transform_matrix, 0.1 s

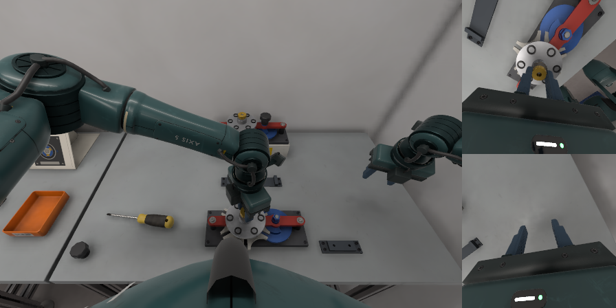R 460 -398 118, 29 -13 -95, -38 -93 1, 50. L 369 -35 100, 0 0 -100, -91 -41 0, 27. Base. Head 0 46. Camera 110 1 566, 70 0 -72, 0 -100 0
right matrix: 0.879 -0.376 0.293 0.460 -0.354 -0.927 -0.126 -0.398 0.319 0.007 -0.948 0.118; gripper: 0.050
left matrix: 0.409 -0.913 0.002 0.369 -0.913 -0.409 -0.002 -0.035 0.003 -0.001 -1.000 0.100; gripper: 0.027
base: 0.000 0.000 0.000
head: 0.001 0.799

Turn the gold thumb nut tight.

left matrix: -0.085 -0.996 0.003 0.369 -0.996 0.085 0.005 -0.036 -0.006 -0.002 -1.000 0.099; gripper: 0.000
head: 0.003 0.797
